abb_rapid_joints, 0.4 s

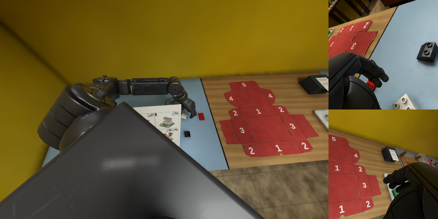R joints -3 115 17 119 -84 59 -140, 461 -333 1262, 0 0 -100, 100 0 0, 81, tips 13 -10 103, 18 89 104, 3 90 105, -11 90 102, -24 88 86. L joints 25 49 -50 110 72 -57 -38, 406 135 901, 0 0 -100, -22 98 0, 48, tips 13 -9 105, 20 -70 106, 5 -70 105, -9 -34 56, -18 -33 50. Torso joints 835. Base. Head 40 61. Camera 102 42 1487, 36 31 -88, 65 -76 0
T_ROB_R: MoveAbsJ [-2.8,115.3,16.7,119.3,-84.2,58.6,-139.9], vmax, fine, tool0;
T_ROB_R: g_MoveTo 80.6;
T_ROB_R: Set_thumb [12.5,-10.4,103.3];
T_ROB_R: Set_index [17.7,89.0,104.3];
T_ROB_R: Set_middle [3.3,89.6,105.3];
T_ROB_R: Set_ring [-10.5,89.9,102.2];
T_ROB_R: Set_little [-23.7,87.8,85.8];
T_ROB_L: MoveAbsJ [25.0,49.3,-49.6,109.9,71.7,-56.9,-37.8], vmax, fine, tool0;
T_ROB_L: g_MoveTo 48.1;
T_ROB_L: Set_thumb [12.8,-9.0,104.6];
T_ROB_L: Set_index [20.0,-69.6,105.7];
T_ROB_L: Set_middle [5.3,-69.7,105.3];
T_ROB_L: Set_ring [-8.6,-33.6,55.6];
T_ROB_L: Set_little [-18.1,-32.5,49.8];
Set_torso [835.2];
Set_base [0.0,0.0,0.0];
Set_head [40.4,61.3];

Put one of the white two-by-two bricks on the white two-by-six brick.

T_ROB_R: MoveAbsJ [-2.8,115.4,16.8,119.3,-84.2,58.5,-139.9], vmax, fine, tool0;
T_ROB_L: MoveAbsJ [23.4,49.2,-50.0,106.9,72.4,-54.6,-41.3], vmax, fine, tool0;
T_ROB_L: g_MoveTo 40.5;
T_ROB_L: Set_thumb [12.8,-14.0,104.6];
T_ROB_L: Set_index [20.0,-65.6,105.7];
T_ROB_L: Set_middle [5.3,-64.7,105.3];
T_ROB_L: Set_little [-17.6,-32.7,49.4];
Set_base [0.0,-0.1,0.0];
Set_head [40.3,61.3];
